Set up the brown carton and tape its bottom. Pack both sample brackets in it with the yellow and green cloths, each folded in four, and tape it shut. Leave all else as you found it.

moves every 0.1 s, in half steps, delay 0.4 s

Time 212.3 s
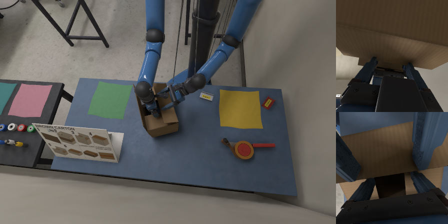C569 R466720337508600502528500404094e473666415 L476706340415546475528500404081e576681417

L495510498
hold
hold
hold
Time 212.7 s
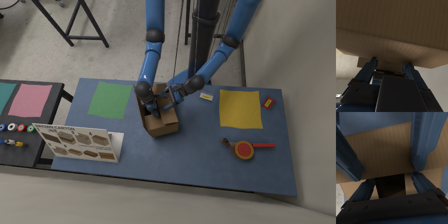C569 R466720337508600502528500404094e473666415 L475708339414545475528500404081e575681416

R503504501 L499504498
R505504502 L502504499 B501499500
R511502499 L506504499 B501497499
R513502500 L512504496 B502495499
R517502498 L514504497 B503494498
R520502499 L517504498 B503493498
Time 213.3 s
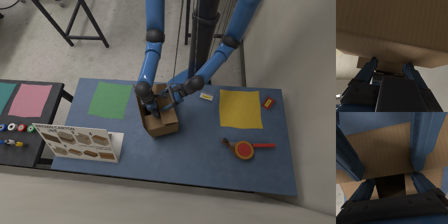C569 R466720337508600502528500404094e473666415 L475709339414546475528500404081e575681416

R523502497 L521504496500498500500 B503492498
R526502498 L525504496 B504490497
R530502498499498498500 L528504497 B505489497
R532502497 L530504496 B505489497
